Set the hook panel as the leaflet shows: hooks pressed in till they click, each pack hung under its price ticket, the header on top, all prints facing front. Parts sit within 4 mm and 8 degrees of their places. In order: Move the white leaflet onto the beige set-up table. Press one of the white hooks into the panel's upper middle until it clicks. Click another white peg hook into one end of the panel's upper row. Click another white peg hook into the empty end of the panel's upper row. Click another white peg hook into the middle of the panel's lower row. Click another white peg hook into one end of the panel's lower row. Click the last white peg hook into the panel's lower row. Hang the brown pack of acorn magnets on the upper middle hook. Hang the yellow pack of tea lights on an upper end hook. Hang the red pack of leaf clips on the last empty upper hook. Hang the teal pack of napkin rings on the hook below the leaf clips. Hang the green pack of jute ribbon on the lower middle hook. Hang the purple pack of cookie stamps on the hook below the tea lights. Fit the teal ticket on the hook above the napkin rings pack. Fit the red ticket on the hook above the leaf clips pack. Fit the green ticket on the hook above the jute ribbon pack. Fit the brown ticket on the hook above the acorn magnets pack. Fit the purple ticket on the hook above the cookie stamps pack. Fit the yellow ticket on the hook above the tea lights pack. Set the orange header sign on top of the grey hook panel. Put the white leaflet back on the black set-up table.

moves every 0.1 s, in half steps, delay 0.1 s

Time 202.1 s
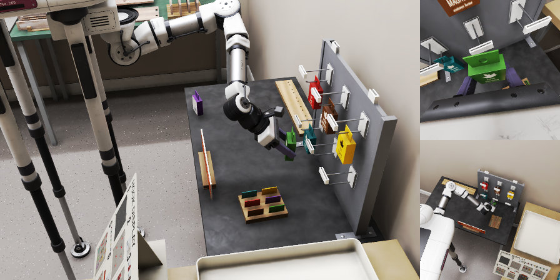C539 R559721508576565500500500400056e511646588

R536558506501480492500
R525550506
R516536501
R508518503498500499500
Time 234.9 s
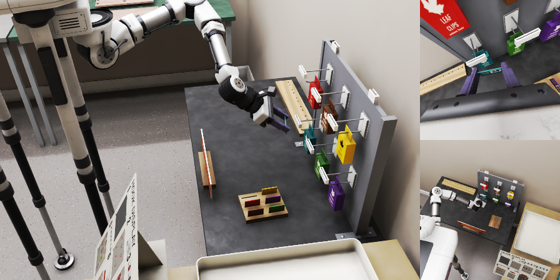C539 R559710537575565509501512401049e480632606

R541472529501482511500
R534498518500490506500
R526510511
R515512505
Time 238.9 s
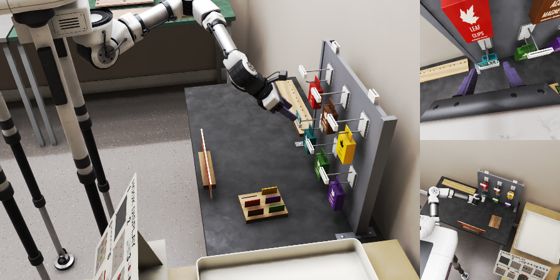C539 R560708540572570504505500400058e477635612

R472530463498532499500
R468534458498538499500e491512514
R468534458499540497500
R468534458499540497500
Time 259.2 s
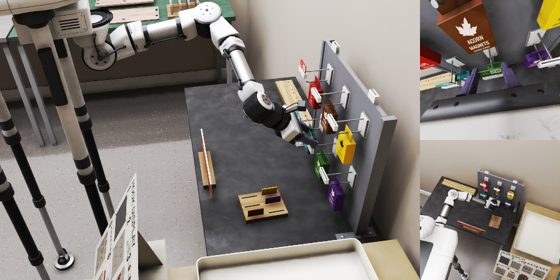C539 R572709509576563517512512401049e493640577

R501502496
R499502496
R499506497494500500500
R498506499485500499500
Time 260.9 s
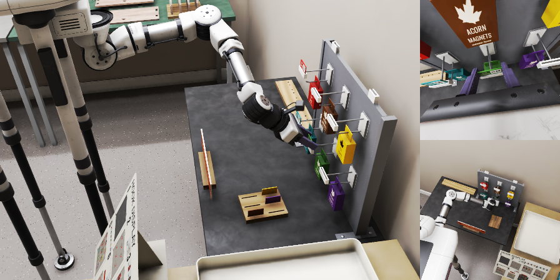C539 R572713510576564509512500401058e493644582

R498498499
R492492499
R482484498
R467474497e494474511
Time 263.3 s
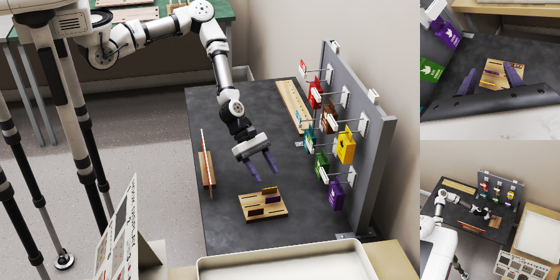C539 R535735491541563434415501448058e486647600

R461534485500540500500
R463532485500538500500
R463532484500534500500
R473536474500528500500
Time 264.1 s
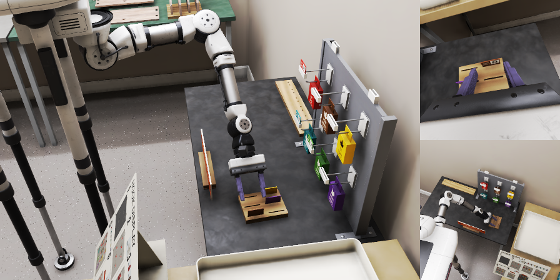C539 R525749482515563424402501482058e490653591

R500504494
hold
R500500500
hold
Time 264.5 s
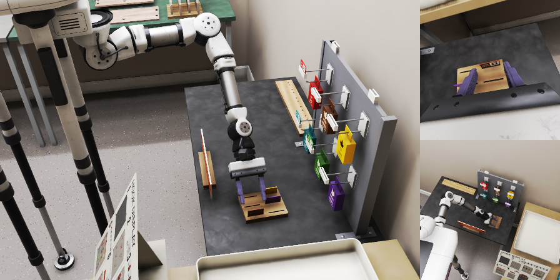C539 R525749481515563424402501482058e491654590

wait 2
R503506492
R505512485
R504520476
R505522472
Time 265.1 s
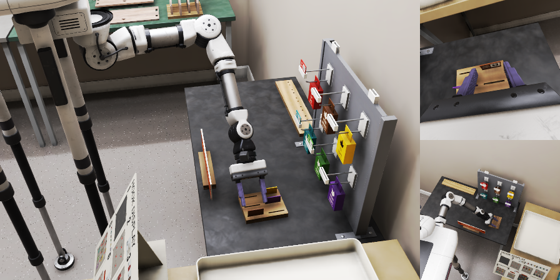C539 R526751479515563424402501482058e492656587

R505522472497500501500
R507516479
R501510490500500500500
hold
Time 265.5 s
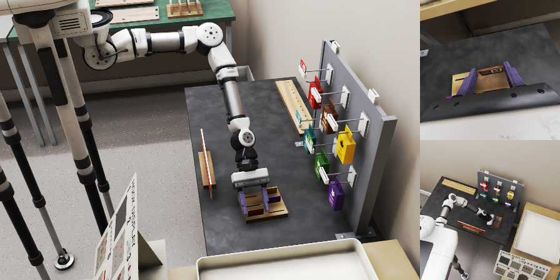C539 R527755474515563424402501482058e492660583

R500500500
R500500500500500500493
hold
R500500500
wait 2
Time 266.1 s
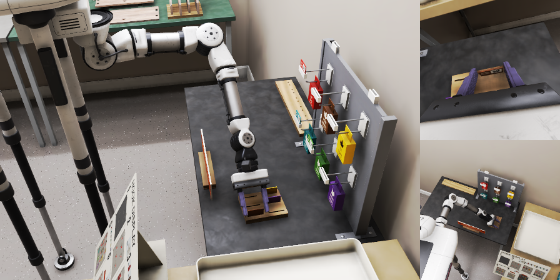C539 R527755474515563424402501482054e493660583

R500500500500500500493
hold
hold
R500498500
R500488500500500500493
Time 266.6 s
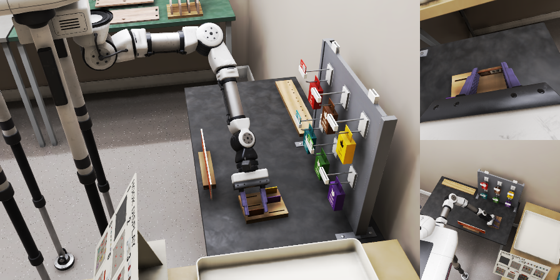C539 R527755474515563424402501482049e493660583

R500476500500500500504
R503462499498498499500
R505452497498494499500
R509442491494486498500
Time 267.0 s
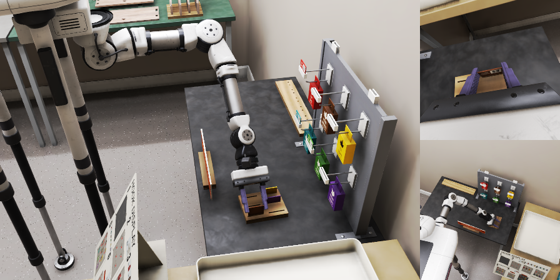C539 R527749474516562424402501481049e492655585

R515434482489478494500
R520426477485470493500e487518540
R525418477485466493500e486528535
R528414480485462493500e489530528
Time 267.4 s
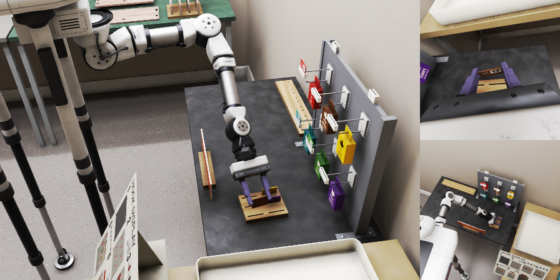C539 R531735471531556423407502464049e490656591

R528414484488462492500e490528522
R528418491487462494500e494526511
R529412495489460494500
R530416499491460495500
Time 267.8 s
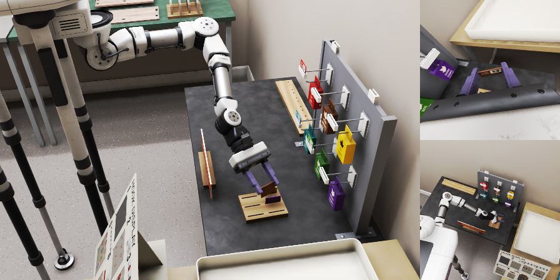C539 R536718468552548430419502441049e489659593

R532416506492460497500
R535420516496460501500
R534422524499460504500
R535424535503460505500
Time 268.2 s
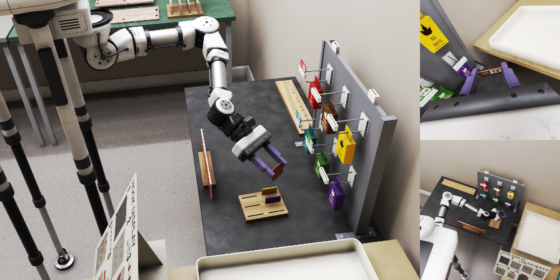C539 R543701471570545445439499421049e491654590

R538426544506460508500
R541428554508460509500
R541428560507460511500
R542426565509462511500
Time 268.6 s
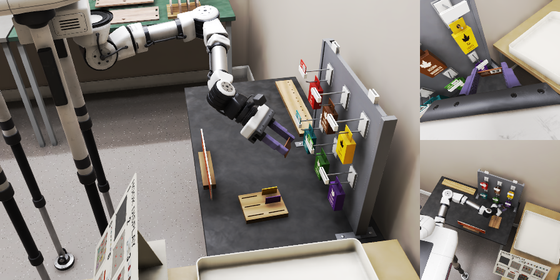C539 R550686480580551468463499407049e491642587

R545422568509462509500
R545420572511462510500
R547420575511462510500
R547422575511464510500
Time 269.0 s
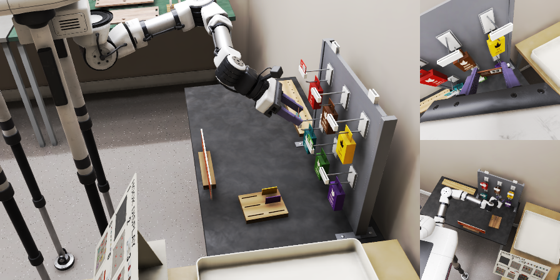C539 R559671494581558493488504401049e489631586

R544428570511468510500
R540448558510474508500
R537472542507482504500
R532496525504490501500
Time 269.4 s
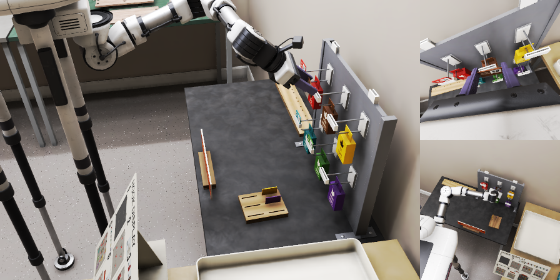C539 R567658507576563513508510401049e488625583

R527510513e503500492
R515512505500498500500
hold
R500500500500500500500
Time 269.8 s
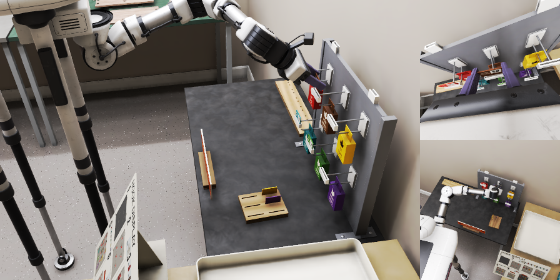C539 R571659510575564516512511401049e489625582

R500500500
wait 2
R500506500
R500512500502500501500
R500514500
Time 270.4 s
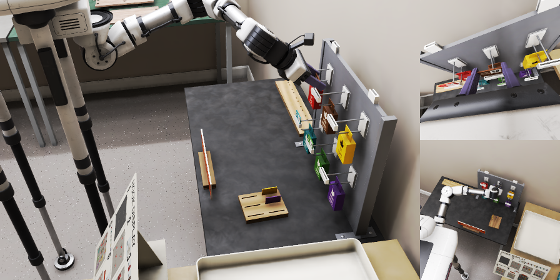C539 R571660510575564516512512401049e489626582

R501512498
hold
R502504501
R504502501
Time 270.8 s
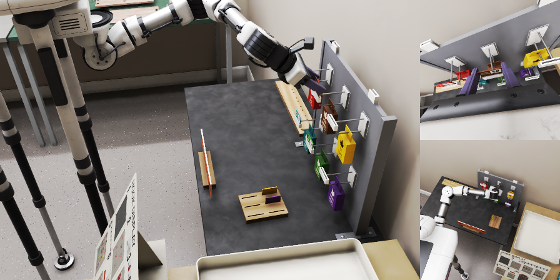C539 R572662509575564517512512401049e489626581

R504502499
R501502496
R499504496
R499506497492500497500
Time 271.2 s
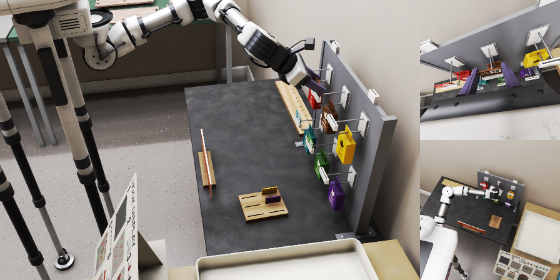C539 R572662509575564517512512401049e489627581

R498506499484500497500
R497506501482500498500
R497506501484500499500
R499504502
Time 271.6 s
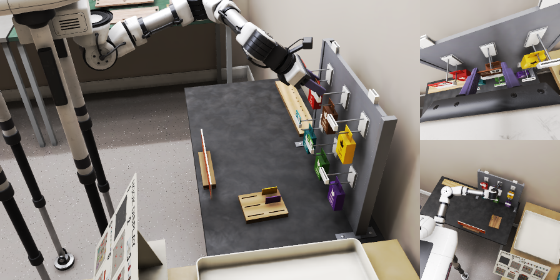C539 R572663510576564511512503401049e489629585

R500502500
hold
hold
R500508500
R498514499500500500510
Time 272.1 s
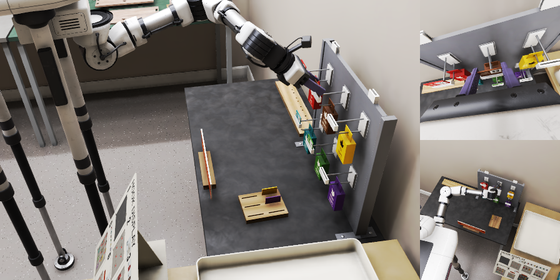C539 R572664510576564510512500401049e489630586

R498512499500500500509
hold
hold
hold
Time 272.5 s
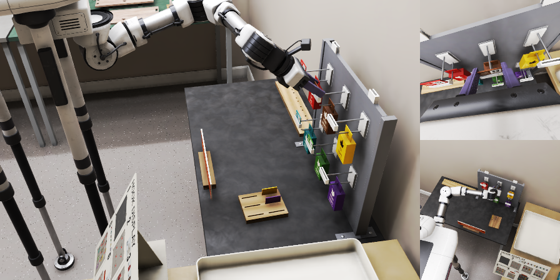C539 R572665510577564510512501401053e489631586

hold
hold
R492492499
R480482497
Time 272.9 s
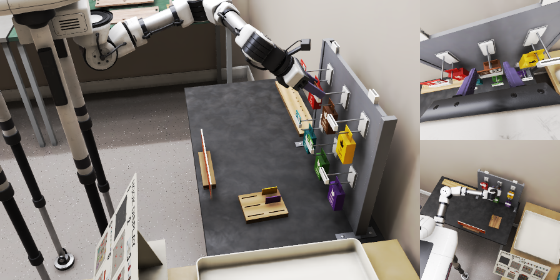C539 R571665510576564510512500401058e489630586

R467474497
R461478497500504500500
R461500496499510496500
R465532492500516494500e489506532
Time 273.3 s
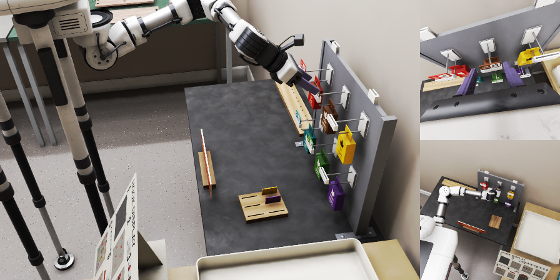C539 R565661509577564508510500401058e487628589

R465566492499524489500
R461586491500532487500
R456596492498536487500
R457594490498538487500
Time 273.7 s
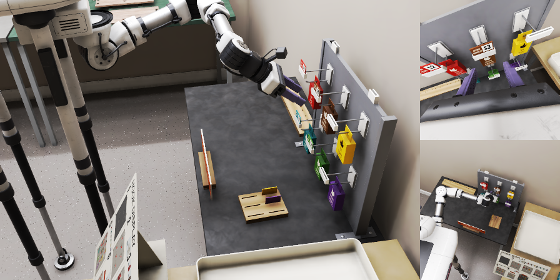C539 R557675507582557494492500400058e485636599

R460592489498538487500
R462592487499540489500
R466590489501540492500
R467586491500540494500
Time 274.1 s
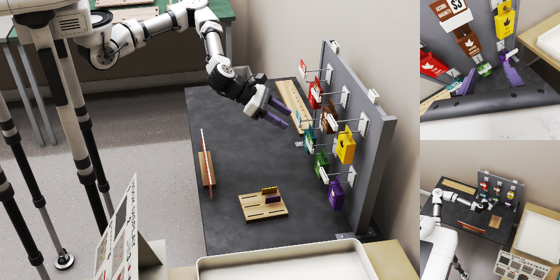C539 R549693505582550471466502406058e481649609

R472582490500540494500
R473582491501540496500
R475580492501540498500
R477576492501540498500
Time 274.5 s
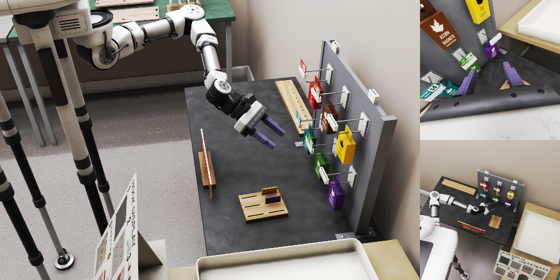C539 R544710503573547450442504419058e476658616

R481572494502540501500
R485570495504540501500
R489568496503540503500
R489566494505540504500
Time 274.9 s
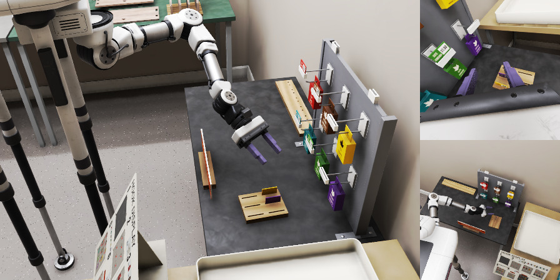C539 R540725502556548433422506438058e475661617

R493562496504540506500
R495558496506540506500
R499556497506538508500
R501552496508536509500
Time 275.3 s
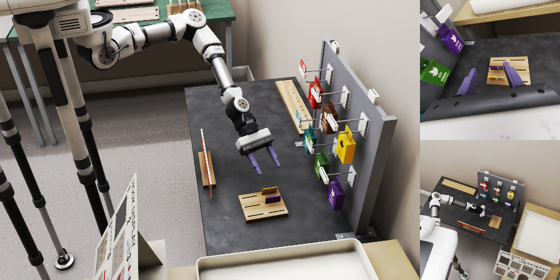C539 R539738501534552422407505463058e480658610

R503550486506528506500
R506544475505520504500
R506536470503512503500
R505524472
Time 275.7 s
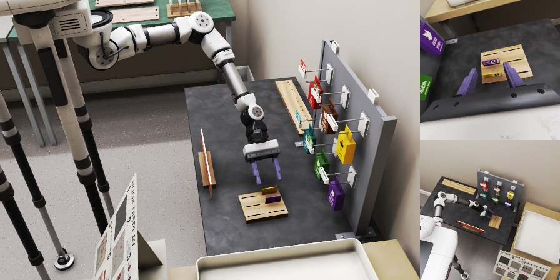C539 R540747497517556419402502480058e486660600

R501512484
R502504494
hold
hold
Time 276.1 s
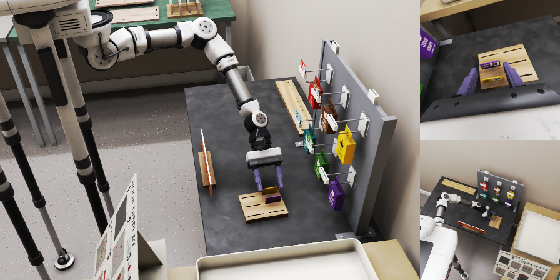C539 R540750495516557419402501481058e487661598

hold
R500506494498500499500
R503510486496500499500
R504518474
R508520469
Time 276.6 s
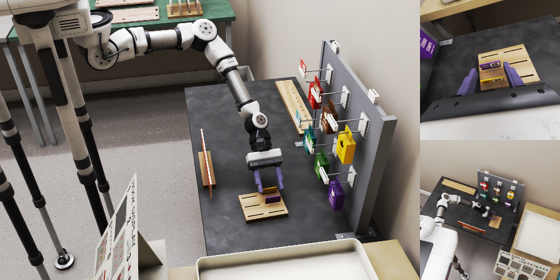C539 R541751493516556418402501481058e487665597

R507518473
R504514480
R501508490
hold
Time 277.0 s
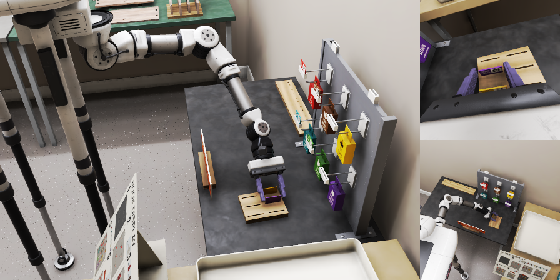C539 R542754488516555418402501481058e488668593

hold
R500500500499500497493
hold
R500500500500500500500
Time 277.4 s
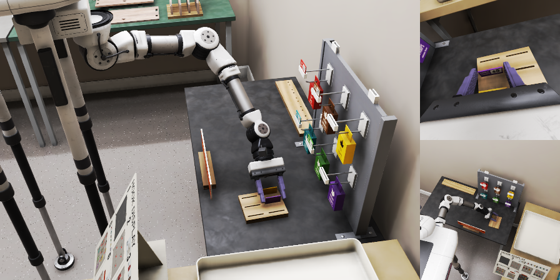C539 R542755487517555418402502481058e488669593

hold
R500500500500500500493
R500500500
R500498500
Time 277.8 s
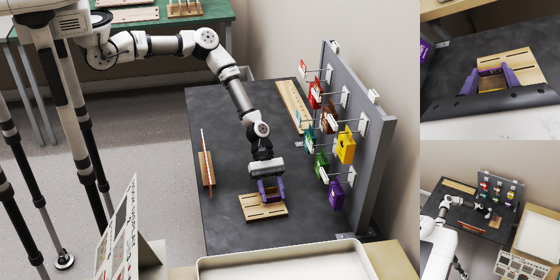C539 R542754487517555418402502481049e488669593

R500490500
R502478501500500500493
R502466501500498500504
R503460499500496500500
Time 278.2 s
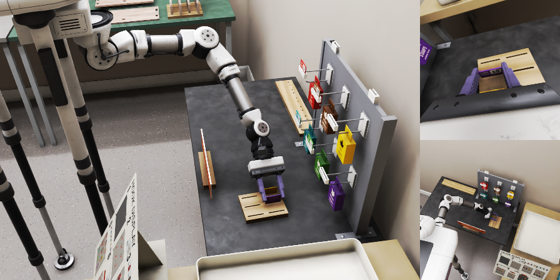C539 R542752487517555418402502481049e488665594

R510462495502488501500
R516466491502480501500
R523466487503472499500
R530464487503466499500
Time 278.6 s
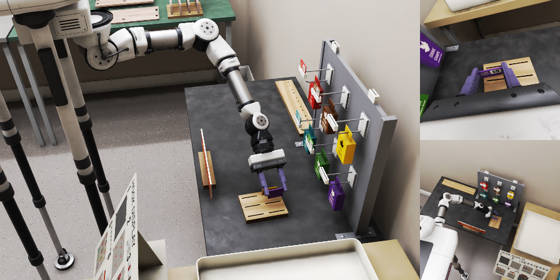C539 R544744486525556421404502471049e489659594

R532460487503462499500
R530462487503462497500e507480492
R530460487503462497500e507484485
R530462487503462499500e509484480
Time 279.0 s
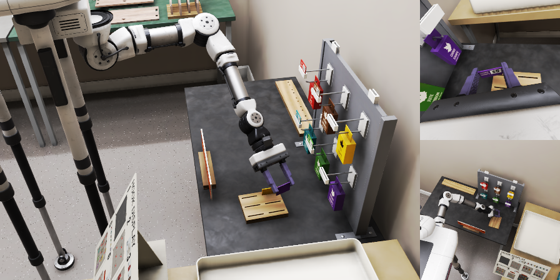C539 R550736484545557431415504448049e490655592

R529460489503460499500e510484476
R529460489503460497500
R527462488503462497500
R528462491503462499500
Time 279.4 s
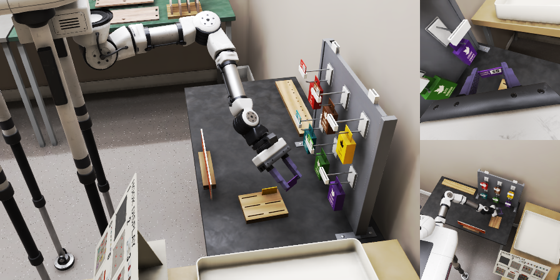C539 R556728481562557447432506427049e492651586

R528460491503462499500
R528460491503462499500
R528460491503460497500
R528460491505460497500
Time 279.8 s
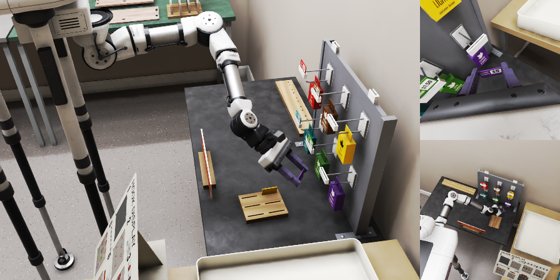C539 R562720479574557466454507412049e494648576

R524460491504462499500
R524460491503462499500
R526460492503460497500
R525460489503460497500e501490429
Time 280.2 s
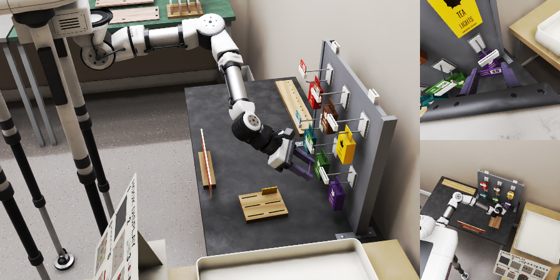C539 R567712478581557488479509403049e496646564

R522460491503462497500e498490430
R522464492503466499500e496494435
R523476495503472499500
R524492498503480499500
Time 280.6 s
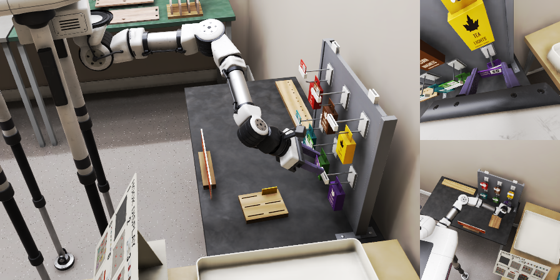C539 R571705476582557510505511401049e495645550

R523508499
R520516503500496500500
R512512502
hold
